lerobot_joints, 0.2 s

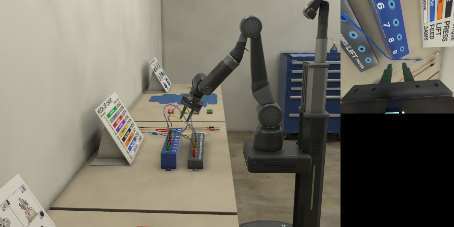R joints 2 20 116 -26 20 -56, 483 -106 932, 41 -17 -90, 88 -18 44, 28. Torso joints 406. Base. Camera 380 1944 1487, 8 -96 -25, -100 -8 -2
{"j1.pos": 1.7, "j2.pos": 20.1, "j3.pos": 116.4, "j4.pos": -26.3, "j5.pos": 20.5, "j6.pos": -56.0, "grip.pos": 25, "t1.pos": 406.5, "forward.pos": 0.0, "left.pos": 0.0, "turn_left.pos": 0.0}

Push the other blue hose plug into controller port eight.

{"j1.pos": 4.5, "j2.pos": 26.1, "j3.pos": 115.5, "j4.pos": -54.2, "j5.pos": 19.7, "j6.pos": -45.6, "grip.pos": 25, "t1.pos": 406.4, "forward.pos": 0.0, "left.pos": -0.1, "turn_left.pos": 0.0}
